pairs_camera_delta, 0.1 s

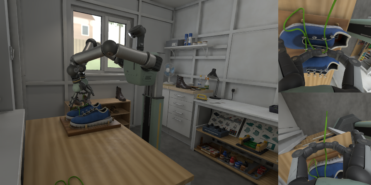R -476 15 1416, -5 92 39, 94 -9 32, 0, tips 0 -8 129, 23 78 145, 0 4 130, -23 80 145. L -395 61 1204, 24 90 35, 79 -39 47, 12, tips 0 16 129, 23 -102 129, 0 -14 130, -23 -103 129. Base. Camera 1216, 5 -98 -17

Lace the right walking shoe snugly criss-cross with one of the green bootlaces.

R: position x=+1 y=+2 z=-4 rotation rx=+0.1 ry=+0.0 rz=+0.0 thumb thumb_x=+0 thumb_y=+8 thumb_z=-5 index index_x=+0 index_y=+0 index_z=+0 middle middle_x=+0 middle_y=-13 middle_z=-9 ring ring_x=+0 ring_y=+0 ring_z=+0 | L: position x=+5 y=+9 z=+6 rotation rx=+0.4 ry=-2.1 rz=+0.0 grip=-1 thumb thumb_x=+0 thumb_y=+0 thumb_z=+0 middle middle_x=+0 middle_y=+0 middle_z=+0 ring ring_x=+0 ring_y=-1 ring_z=+0 | base forward=+0 left=+0 turn_left=+0.0
